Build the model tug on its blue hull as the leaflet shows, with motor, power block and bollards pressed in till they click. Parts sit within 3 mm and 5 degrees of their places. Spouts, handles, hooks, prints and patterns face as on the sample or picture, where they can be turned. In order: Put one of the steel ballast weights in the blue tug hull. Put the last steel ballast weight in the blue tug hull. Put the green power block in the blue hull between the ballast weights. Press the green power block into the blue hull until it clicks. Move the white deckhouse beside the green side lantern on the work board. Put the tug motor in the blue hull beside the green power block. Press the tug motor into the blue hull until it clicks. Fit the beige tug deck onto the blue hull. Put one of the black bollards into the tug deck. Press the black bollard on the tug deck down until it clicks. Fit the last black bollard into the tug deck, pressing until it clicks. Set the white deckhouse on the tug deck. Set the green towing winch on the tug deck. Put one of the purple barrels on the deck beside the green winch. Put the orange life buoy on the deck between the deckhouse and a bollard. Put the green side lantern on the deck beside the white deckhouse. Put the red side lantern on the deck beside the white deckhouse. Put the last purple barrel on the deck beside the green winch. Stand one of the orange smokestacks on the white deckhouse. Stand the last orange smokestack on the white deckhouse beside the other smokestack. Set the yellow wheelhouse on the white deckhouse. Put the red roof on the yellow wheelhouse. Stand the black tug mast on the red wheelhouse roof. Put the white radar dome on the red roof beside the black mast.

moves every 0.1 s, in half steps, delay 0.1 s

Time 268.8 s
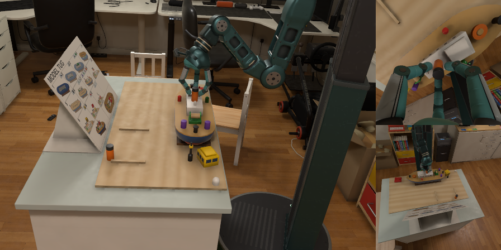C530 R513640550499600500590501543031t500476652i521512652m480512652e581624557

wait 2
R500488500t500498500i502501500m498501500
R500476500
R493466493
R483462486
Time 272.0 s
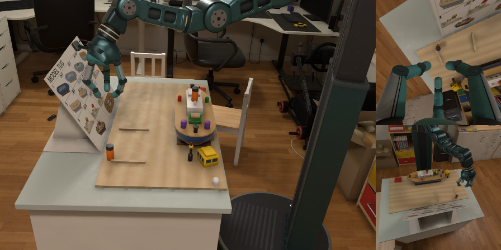C530 R446617490500600500579500562036t500474652i523513652m477513652e521567526

R500518500e500518500
R500532500e500532500
R500542500e500542500
R500552500e500546500
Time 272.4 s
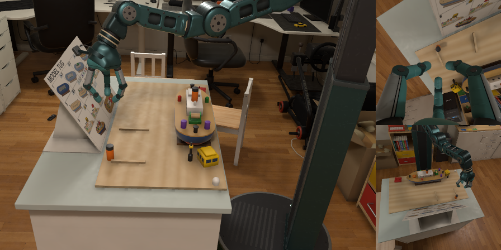C530 R446622490500600500579500562036t500474652i523513652m477513652e521570526

R500552500e500546500
R500550500e500546500
R500546500e500546500
R500544502e500544500
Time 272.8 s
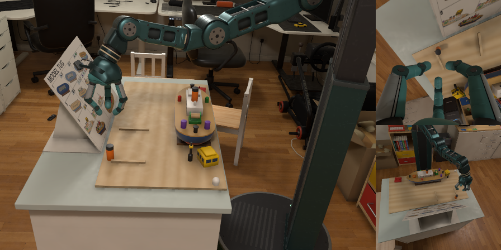C530 R446632490500600500579500562036t500474652i523513652m477513652e521580526

R500540502e500542500
R500540500e500542500
R500542500e500542500
R500542500e500542500
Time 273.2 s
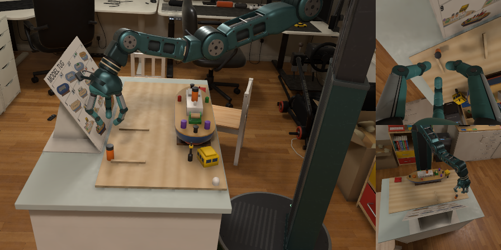C530 R446641490500600500579500562036t500474652i523513652m477513652e521588526

R500540500e500542500
R500540500e500542500
R500542500e500542500
R500542500e500542500
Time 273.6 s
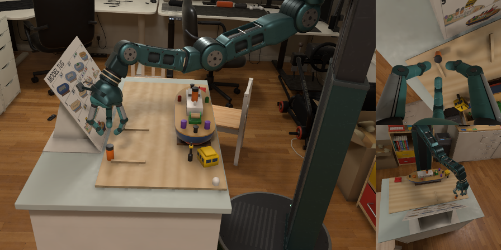C530 R446650490500600500579500562036t500474652i523513652m477513652e521597526

R500538500e500542500
R500528500e498538500
R500514500
hold
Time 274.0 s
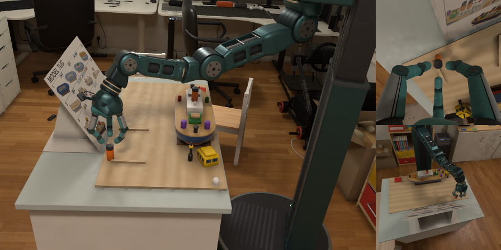C530 R446657490500600500579500562036t500474652i523513652m477513652e521606526

hold
hold
hold
R500508500
